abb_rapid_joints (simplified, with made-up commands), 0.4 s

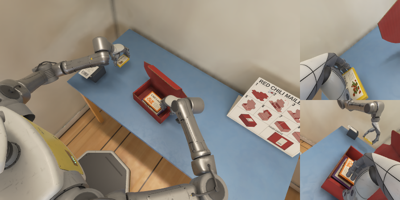R joints 59 49 -64 99 96 -56 -38, 621 -112 918, 0 0 -100, 0 100 0, 32, tips 15 26 134, 24 75 135, 6 75 135, -12 75 132. L joints 26 43 -25 107 27 -79 42, 670 330 927, 1 0 -100, -100 -7 -1, 85, tips 10 0 134, 25 -101 136, 6 -101 135, -11 -100 131. Torso joints 781. Base. Camera 246 -297 1828, 34 29 -89, 70 -71 3
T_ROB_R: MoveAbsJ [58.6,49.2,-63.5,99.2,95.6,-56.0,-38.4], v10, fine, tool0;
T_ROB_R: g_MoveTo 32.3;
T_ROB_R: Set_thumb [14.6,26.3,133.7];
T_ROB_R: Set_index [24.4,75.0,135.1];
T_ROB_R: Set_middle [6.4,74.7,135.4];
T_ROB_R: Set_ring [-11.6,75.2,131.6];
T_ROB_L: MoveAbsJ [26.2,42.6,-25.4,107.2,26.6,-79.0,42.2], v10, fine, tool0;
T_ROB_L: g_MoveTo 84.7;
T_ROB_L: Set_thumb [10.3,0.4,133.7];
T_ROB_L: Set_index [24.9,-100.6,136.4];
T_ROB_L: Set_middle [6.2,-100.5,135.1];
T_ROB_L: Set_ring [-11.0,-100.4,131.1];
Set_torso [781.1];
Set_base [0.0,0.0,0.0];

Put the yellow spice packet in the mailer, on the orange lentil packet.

T_ROB_R: g_MoveTo 33.0;
T_ROB_R: Set_thumb [14.2,25.6,134.5];
T_ROB_R: Set_index [25.0,75.5,135.6];
T_ROB_R: Set_middle [6.5,74.9,135.5];
T_ROB_L: MoveAbsJ [23.9,37.4,-30.8,118.7,19.1,-88.1,48.9], v300, fine, tool0;
T_ROB_L: g_MoveTo 70.1;
T_ROB_L: Set_thumb [8.3,-16.8,134.0];
T_ROB_L: Set_index [23.8,-94.0,136.9];
T_ROB_L: Set_middle [6.1,-94.0,135.0];
T_ROB_L: Set_ring [-11.5,-97.1,131.1];
